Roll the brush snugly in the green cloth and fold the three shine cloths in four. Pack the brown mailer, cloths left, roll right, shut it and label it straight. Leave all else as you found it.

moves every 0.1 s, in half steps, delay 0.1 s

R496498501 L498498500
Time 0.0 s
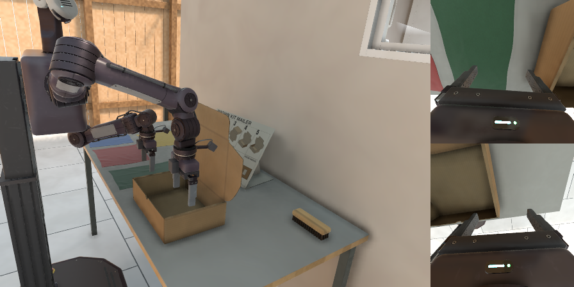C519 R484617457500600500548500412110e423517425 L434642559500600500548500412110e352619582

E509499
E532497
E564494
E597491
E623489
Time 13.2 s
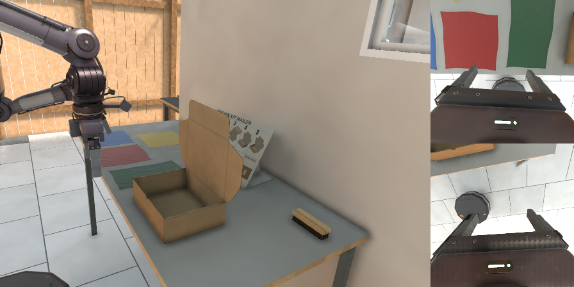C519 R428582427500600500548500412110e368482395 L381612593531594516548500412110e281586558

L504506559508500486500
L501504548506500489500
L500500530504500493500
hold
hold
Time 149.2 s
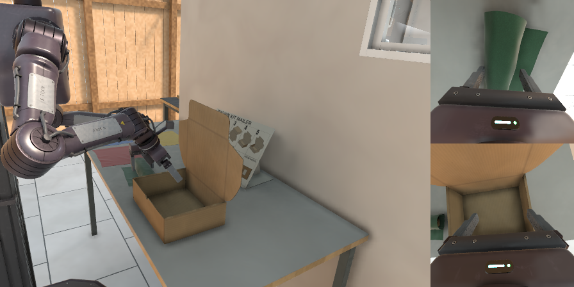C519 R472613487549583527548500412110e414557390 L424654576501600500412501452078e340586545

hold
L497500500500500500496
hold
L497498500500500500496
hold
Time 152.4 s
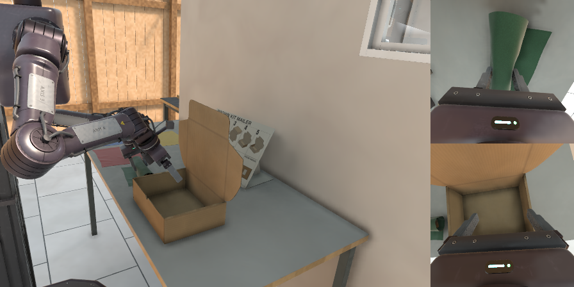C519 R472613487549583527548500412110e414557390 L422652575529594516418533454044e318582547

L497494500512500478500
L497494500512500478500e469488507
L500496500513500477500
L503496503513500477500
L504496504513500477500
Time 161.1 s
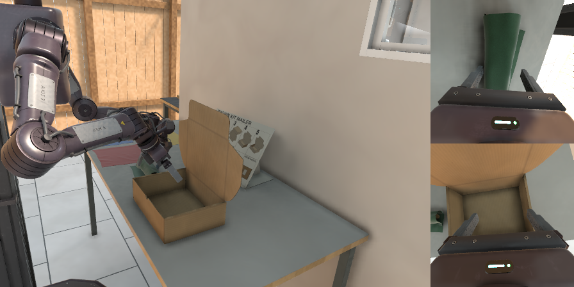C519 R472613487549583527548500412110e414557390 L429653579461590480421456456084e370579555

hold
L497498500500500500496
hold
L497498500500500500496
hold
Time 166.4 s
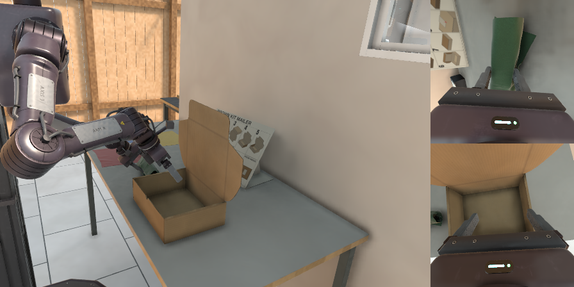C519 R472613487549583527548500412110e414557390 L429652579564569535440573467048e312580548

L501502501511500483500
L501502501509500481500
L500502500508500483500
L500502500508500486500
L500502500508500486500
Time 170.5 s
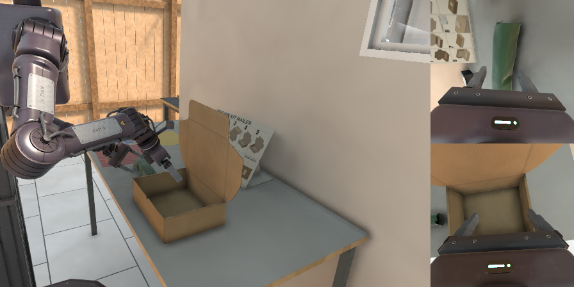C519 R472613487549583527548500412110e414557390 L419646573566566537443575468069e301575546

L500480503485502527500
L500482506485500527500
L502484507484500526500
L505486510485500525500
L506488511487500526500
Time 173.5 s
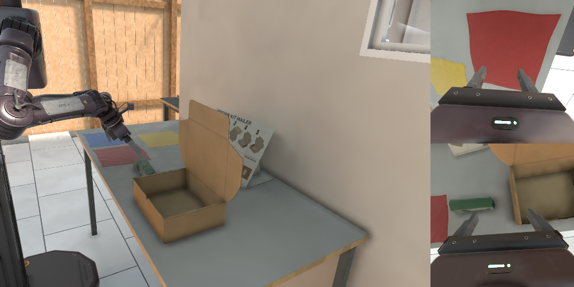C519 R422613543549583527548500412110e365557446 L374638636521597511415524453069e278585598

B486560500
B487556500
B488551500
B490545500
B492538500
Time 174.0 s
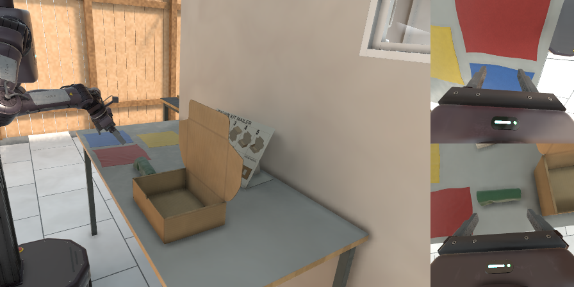C519 R402613566550583527548500412110e345557469 L354638659521597511415524453069e257585621

B493531500
B495523500
B497515500
B498507500
hold
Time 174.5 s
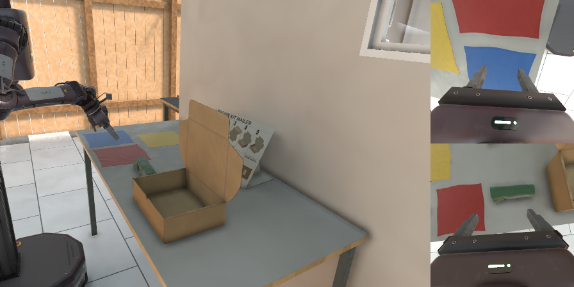C519 R394613575550583527548500412110e337557477 L346638668521597511415524453069e250585630

hold
hold
hold
hold
E499500
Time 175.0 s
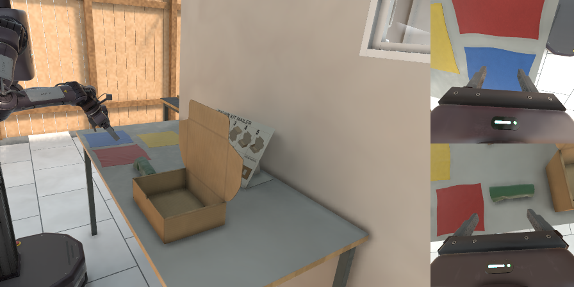C519 R395613574549583527548500412110e337557477 L347638667521597512415524453069e250585630

E487500
E465500
E446500
E444500
E461500
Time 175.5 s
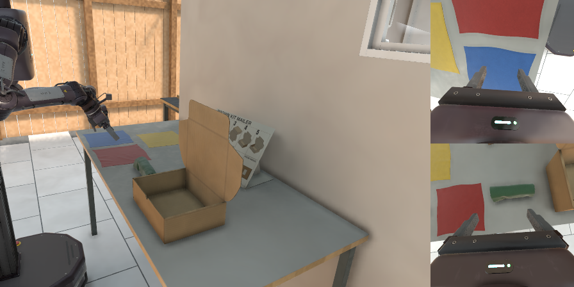C519 R395613574549583527548500412110e337557477 L346638667521597512415524453069e250585630

hold
hold
hold
hold
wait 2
R493500508 L501492494498494499500
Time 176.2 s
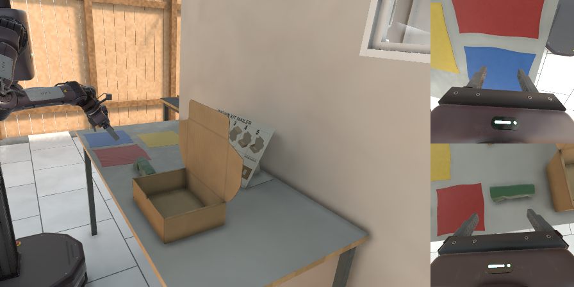C519 R395613574549583527548500412110e337557477 L347638667521597511415524453069e250585630

R489500517499500502495 L504486489496486498500
R487500520498500504500 L507484488497484496500
R486500522498500504492 L507486488497482496497
R487500525498500504500 L507484488495480497500
R487500525498498504496 L509484487495480497500
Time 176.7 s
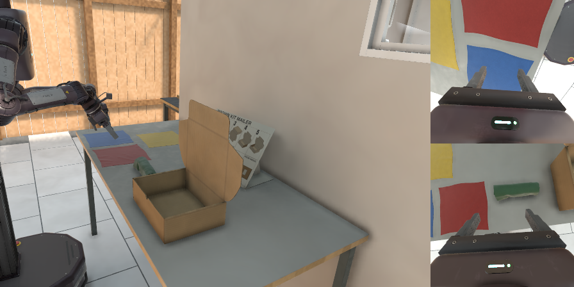C519 R392613580547584526548500412102e336565484 L349634664522597512424524440069e250585631

R488500526498498504500 L510484485495480497500
R490500527498500504497 L509486487495478497500
R490500527498500504500 L512486486496478495500
R489502528496500503496 L513484489496476495497
R491502529496498503500 L513484489494476494500
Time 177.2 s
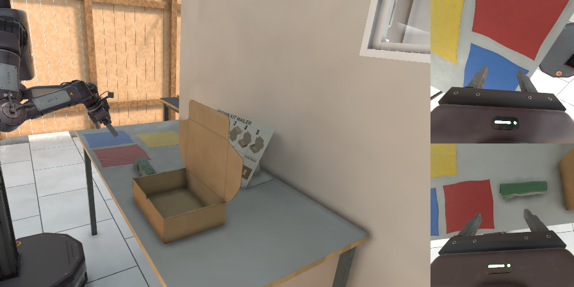C519 R389614587544586524548500413091e334573494 L353630660523597512439524424063e252585634

R494502531498498504496 L514486487493476496500
R497504530498500504500 L516488488493474496500
R497504530497500505495 L517488489494472494497
R497504530497500505500 L518490492494472494500
R499504531498500504496 L518490492495472497500
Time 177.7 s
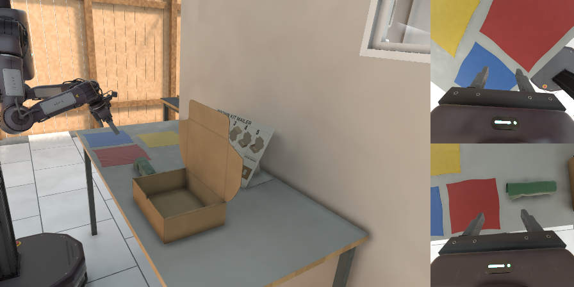C519 R389615596540589522549500413082e331580508 L358627657524596512462521410060e256585636

R503504531498498504500 L520490493493472496500
R506506531497498505496 L522490494494472494497
R507506529497500505500 L522492494494472494500
R508506527497500505496 L522494498494472494500
R510506528 L523494499494472494500
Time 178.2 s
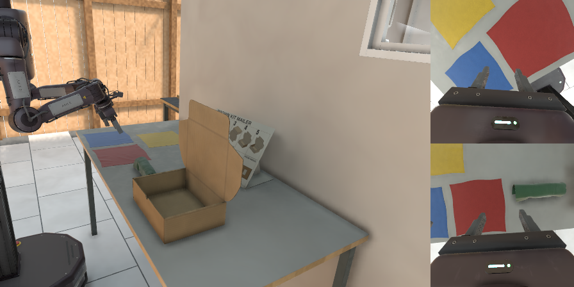C519 R391617603536591520550500413070e332583518 L363625656524596513486516402057e261585639

R512506527498498504495 L522494501493470496500
R513508526497498505500 L522494501493470496500
R515508526497500505496 L522496501494472494496
R518508526498500504500 L523496504494472494500
R517508523498500504496 L525496504494472494500
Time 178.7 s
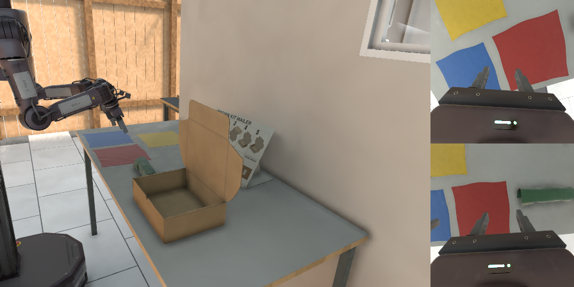C519 R396620612531593518551500414061e336583530 L371624657525596514517509402057e270585639

R518508521497500505500 L524498506494472494500
R521508520497498505496 L523498508494474494500
R522508519498498504500 L520498509495474497500
R522510519498500504496 L522496510495474497496
R521510516498500504500 L522498510494476494500
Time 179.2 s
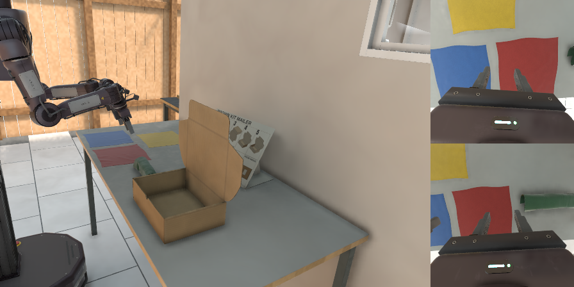C519 R402623618527595516551500414049e341582538 L378624659525596515542503409049e278584639

R524508515498500504495e534486525 L522500510495478497496
R526512514494500511500e533482543 L523504512493486505500
R528516515490500515494 L526508514490494515496
R529520518489500517500 L529516518489498519500
R535522519490500518496 L534522521490500518496
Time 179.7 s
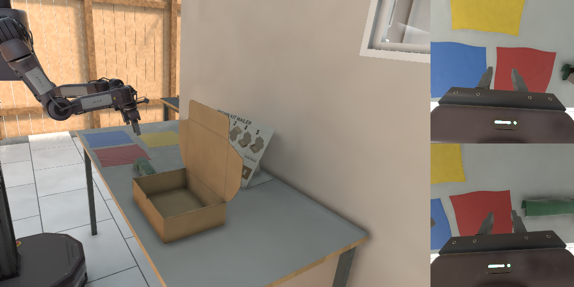C519 R410627622516598509551500414038e349576550 L385627663516598510552500415041e291580639

R537522520490500518500 L537524520489502517500
R535520519491498516495 L536524517490502515496
R532520517491500516500 L533522518492500514500
R526518514491500513500 L528520515493500512496
R514508508 L516510509494500506500
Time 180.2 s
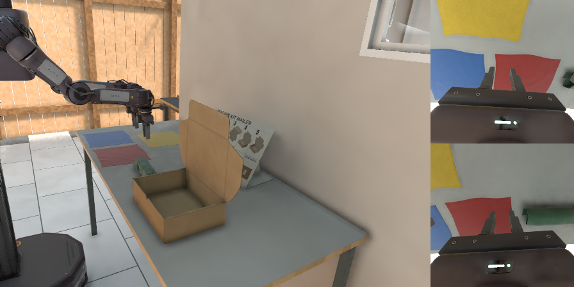C519 R420634628500600500552500414029e363561564 L396634669501600501551500414029e311568640

hold
hold
hold
hold
R498500499
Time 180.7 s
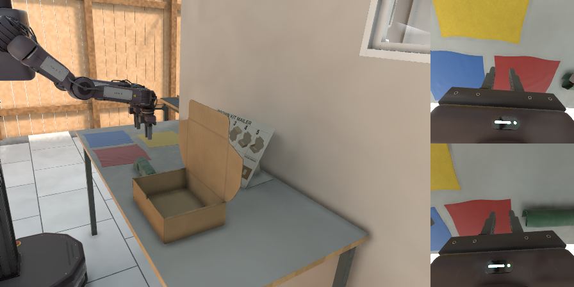C519 R421634628500600500552500415029e364560565 L396634669500600499551499414029e312567640

hold
L498498499
hold
hold
L496498498
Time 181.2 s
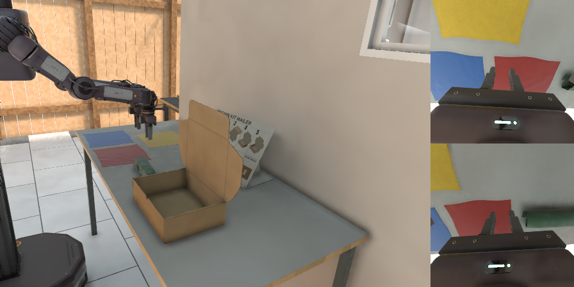C519 R421634628500600500552500415029e364560565 L397634669500600499552499414029e312567640

hold
R496502498 L498502499
R496512498e508504507 L497514501e511506501
R496528498e506524506 L496530500e511524501
R496542498e506532506 L496542498e511534501
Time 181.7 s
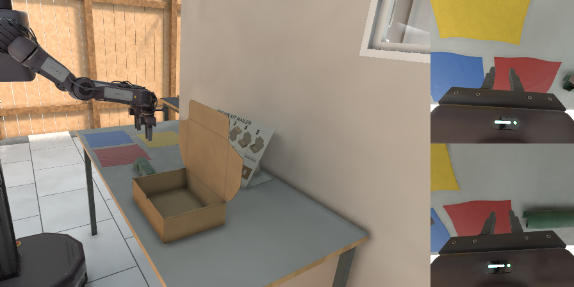C519 R421638628500600500552500415029e364563565 L396638669500600499552499414029e313570640

R498550499e505530507 L498550499e511532501
R499544497e505530507 L498544499e510532503
R496536498e504532505 L496536498e507534504
R496534498e504532505 L496534500e507534504
R495536497e504532505 L496536500e508532502
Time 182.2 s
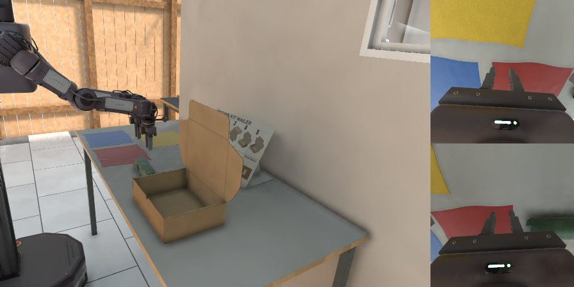C519 R421651628500600500552500415029e365574565 L397651669500600500552499414029e313581640

R496530498e504534505 L496532498e507532504
R496518498e503528504 L498518499e507528504
Re504510505 Le507510504
hold
hold
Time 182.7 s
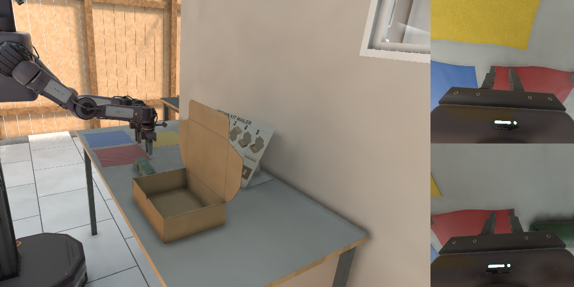C519 R421655628500600500552500415029e364581565 L397655669500600499551499414029e313588640

hold
hold
R496504498 L496504500
R495510497500502500500 L496512500502500501500
R493514496 L495516497
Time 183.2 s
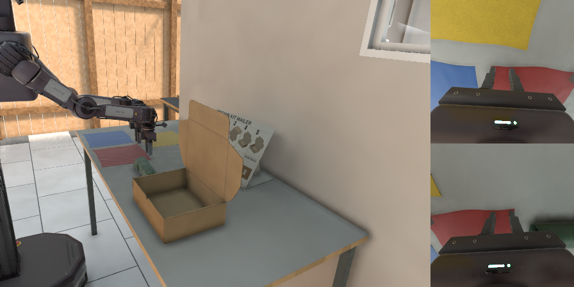C519 R421657628500600500551500414029e365580565 L396657669500600500552500414029e313587640

R492516493 L495514497
R492516493502502501500 L494514499500502500500
R493512496 L494514499
R493506496 L496506498
hold
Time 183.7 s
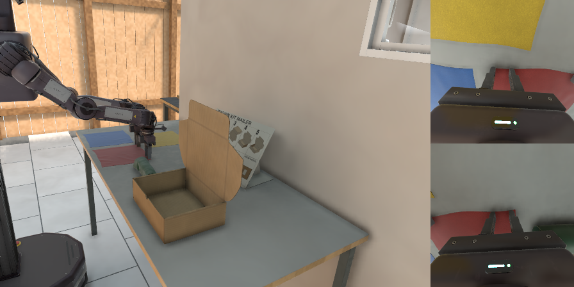C519 R420661627500600500550501414029e364581564 L396661669499600500551500414029e313587640

hold
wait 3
L494498499
hold
L496496498
hold
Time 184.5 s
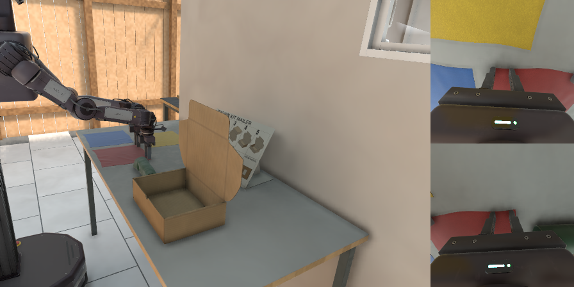C519 R420661627500600500550501414029e364581564 L396661668499600500551500414029e313587640

hold
hold
R496500498 L496502500
R496502498 L496504500
R496504498 L496504498
R496504498 L498504499
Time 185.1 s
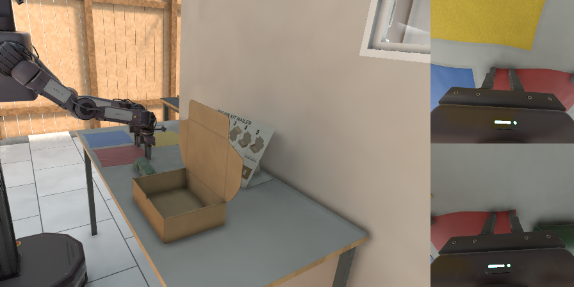C519 R420661627500600501550501414029e364581564 L396661668500600500551500414029e313587639

R496504498 L496506500
R496504498499500502490 L496508500500500500490
R496504500499500502490 L496508498500500500490
R495504502500500500490 L497508496500500500490
R494506503 L498508495
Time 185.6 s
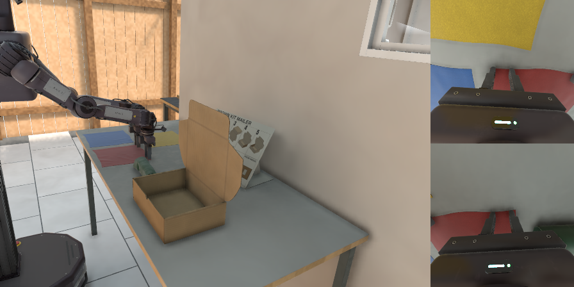C519 R420661628500600500550500414027e365580565 L396662668500600500551500414029e314587639

R494506503500500500490 L499506493
R492504502500500500490 L498506495502500501490
R492504502499500502494 L499506493500500500490
R491504504499500502495 L498506495500500500495
R491506504 L498506495499500502495
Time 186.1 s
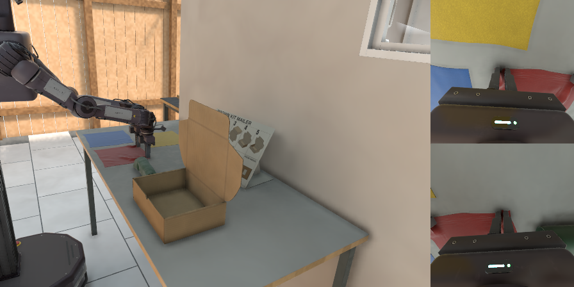C519 R419661629499600500550500414003e364579566 L397662666500600500551500414004e314586639

R492504502 L498506495
R490504501 L498506495
L496506495
R494504499
L495506497
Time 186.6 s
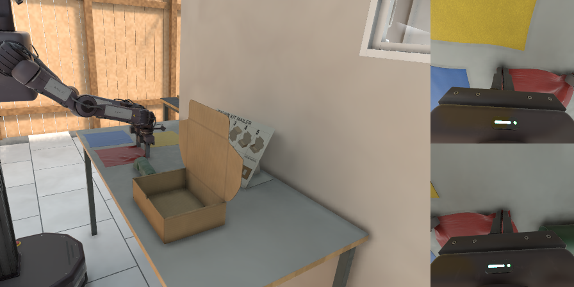C519 R418661630500600500550500413003e364579567 L398662666500600500551500414002e315585639

hold
hold
R490494497500498500500 L493494496500498500500
R487482495 L489484494
R487472491502498496495 L489474494502498496500
R483470489504498493500 L488468493504500493500e470526500
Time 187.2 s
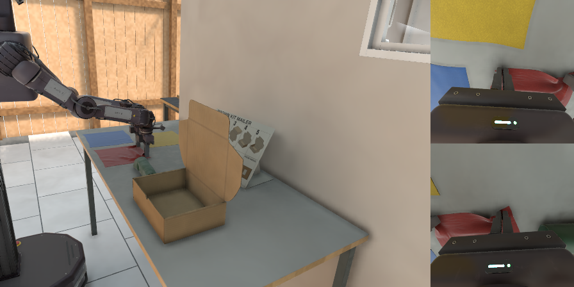C519 R417659630500600500551500414002e362583564 L397660665500600500551500414002e312588638

R482470488506500489500 L481468492505500491500e462530500
R481470489506500489500 L478470490506500489500
R481472489506500489500 L479472489507500488500
R482474488508500489500 L480476487509500487500
R480476487510500485500 L479476489509500487500
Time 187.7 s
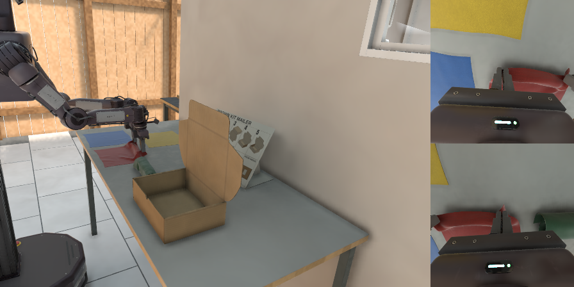C519 R412651627510599506551500414001e354593556 L392652662510599506551500414002e299597637

R478476486509500484500 L477476488509500484500
R476476485510500482500 L476478485510500482500
R476478485510500482500 L475480484511500483500
R476482485511500481500 L475482484512500482500
R476484485512500482500 L474484486511500481500
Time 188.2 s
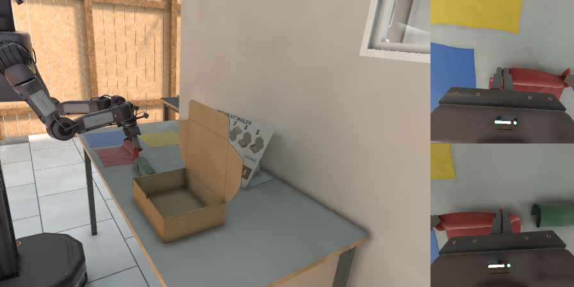C519 R407645624526595515551500414001e348600541 L386646658526595516551500414002e285604638

R475488484512500482500 L474486486511500481500
R475488484511500481500 L475488484512500482500
R475490484511500479500 L473490483513500480500
R474490486513498480500 L473492483513500480500
R472492485513498480500 L473492483511500479500
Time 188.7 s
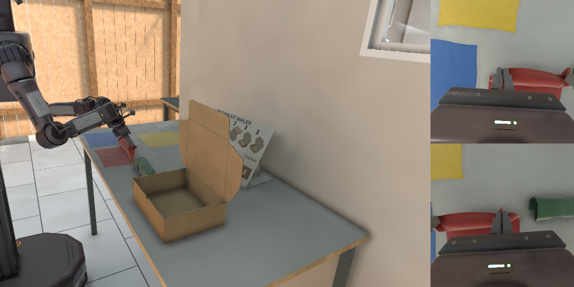C519 R400642619543586525551500414001e354596518 L379642654543587526551500414002e269606639

R472492485513500480500 L473494483511500479500e450502484
R472494485513500480500 L471496482513500480500e451500482
R472498485513500480500 L473498483513500480500
R472504485511500481500 L472500485511500479500
R472506485511500481500e546458516 L472502485511500479500
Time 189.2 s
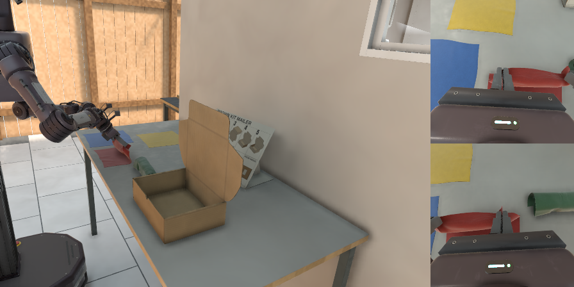C519 R393641615558573536552500414001e370579508 L372641649559573535551500414002e254606637

R470508484511500479500e540470535 L472506485512500482500
R470510484513500480500e536480556 L472508485512500482500
R476510482513502480500e524494565 L474508486511500479500
R474510481511502481500e501516560 L475510484511500479500
R473512483511502481500e479538543 L473512483511500481500
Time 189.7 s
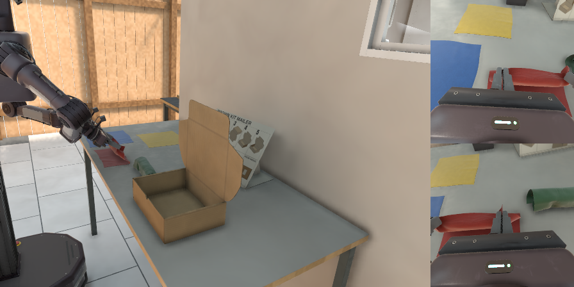C519 R386643611570556543552501415001e377576521 L365643645571556542551500414002e242604637

R472516485512502482500e457554520 L471516482511500483500
R472518485512502482500e433570482 L473518483511500483500
R475518484510502482500e418570458 L475518484510500482500
R477520480509500484500e424554461 L475520484509500484500
R477520483509500484500e436538472 L476520485508500486500
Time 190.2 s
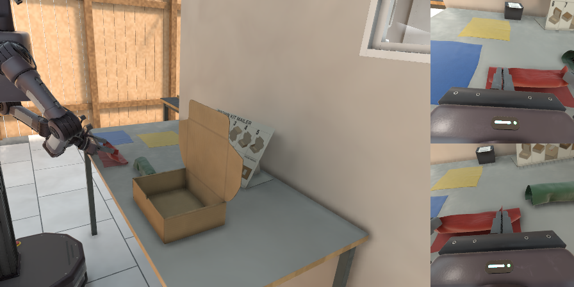C519 R379648607579540547551500414001e360592517 L358648640579539547551500414002e237602636

R480522487507500488500e445530484 L479522489507500488500
R481524489506500489500e454524489 L481524489507500490500
R482522490507500492500e459520491 L482524490507500492500
R484522491506500494500e461516492 L486524492504500493500
R488524493502500496500e468514496 L488524493
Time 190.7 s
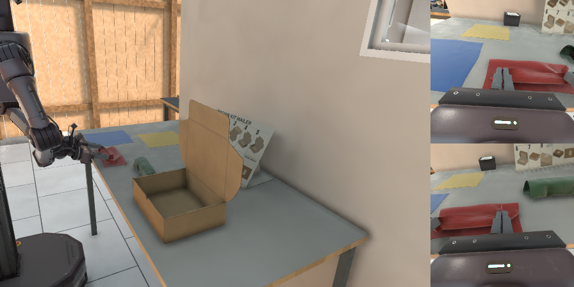C519 R374654603582528550552500414001e347598514 L353655637582528549551500414002e237602633

R491524495e476510498 L491522495
R495514497 L495514497
L498506499500500500500
R498500499500500500500
hold
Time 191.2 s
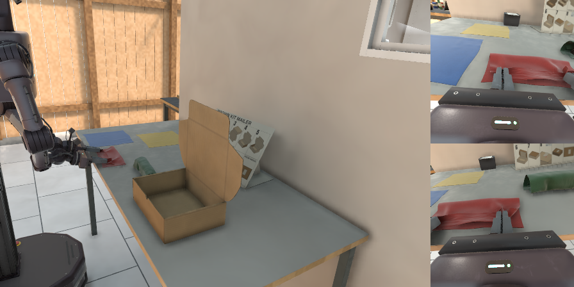C519 R373658602582527550552500414001e343600514 L352658636583526549551500414002e238603632

hold
hold
R497500496 L494502499
R496498495e491500491 L491500500
R495498493e487500486 L488498500
R496496491e489500487 L487498502
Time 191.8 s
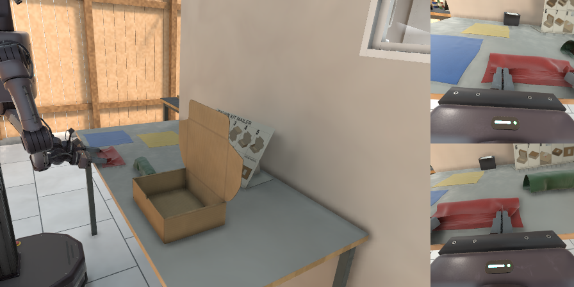C519 R373658602582527550552500414001e342600512 L351658636583527549551500414002e237602632

R496496491e489500487 L489498503
R497496494e491500488 L492498502
R498498495 L494498503
hold
R502498496
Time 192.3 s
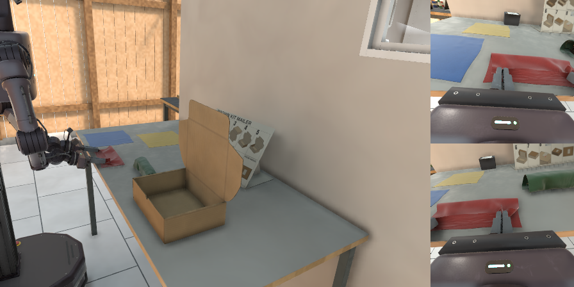C519 R372658600582527550552501415001e340600510 L349658636583527549551500414003e236602633

hold
L498498504500498500500
R502498496504502502500 L498498504496496498500
R502498496509504505500e488502493 L497498501492496493500
R502498496512506507500 L497498501489496492500
R501498498514506508500e483502493 L496498503486494492500
R501496498516506509500e478502490 L498498504484494491500
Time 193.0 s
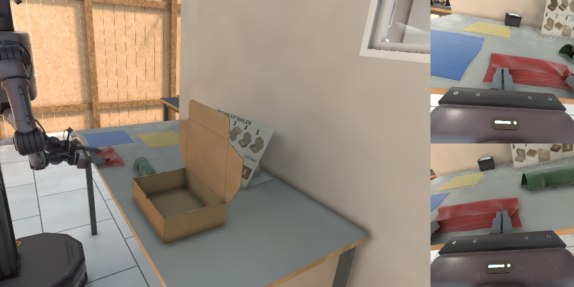C519 R372657600582527550550509414001e337600508 L349658636583526549553491416003e235602632

R499496497518506510500e474504488 L499498502482494490500
R501498498518506510500e473504487 L499496502483494489500
R501498498518506510500e473502490 L499496502483494489500
R500496500518506510500 L497498501484494491500
R498496499516506509500 L497498501484494491500
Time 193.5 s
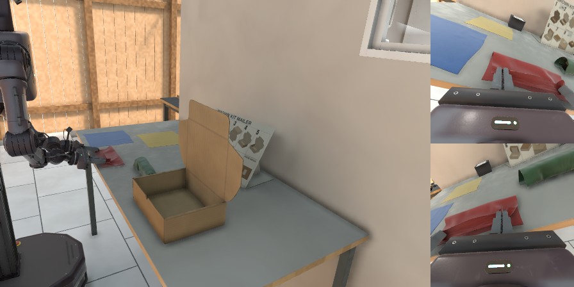C519 R372657600582527550543527414001e331600506 L349657637583527549556473421002e234601630

R498498499512504507500 L498498499487494491500
R498498499510504507500 L498498499490496493500
L498498499495498497500
R498498499502500501500
hold
